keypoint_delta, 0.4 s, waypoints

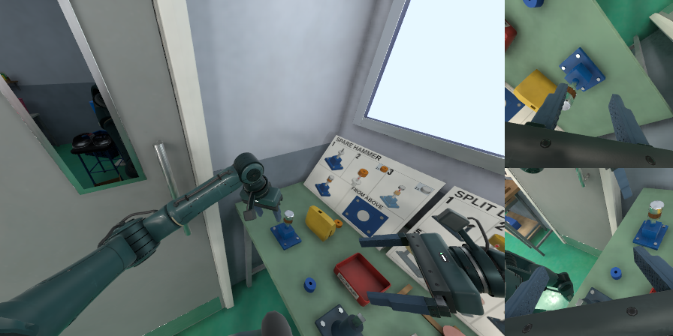R 234 347 170, -79 54 29, 40 9 91, 110. L 53 423 367, 30 95 12, -85 21 49, 54. Base. Camera 590, 0 55 83, 100 0 0

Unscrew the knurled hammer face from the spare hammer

R500500500 L527488515519490525450520461 B500500500
